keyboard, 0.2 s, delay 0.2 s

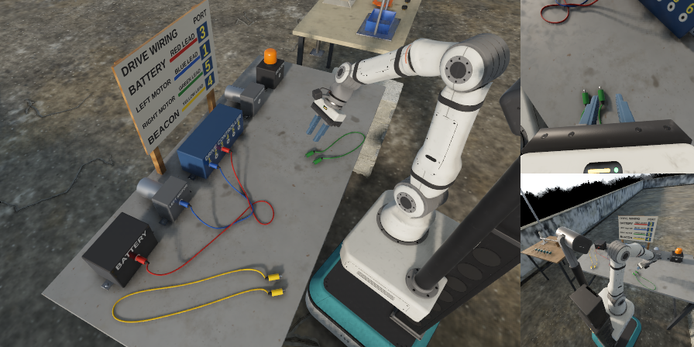R 173 771 819, -42 88 -22, -49 -2 87, 30. Base. Camera 852, -1 77 64, 100 1 0

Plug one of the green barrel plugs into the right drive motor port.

> f2
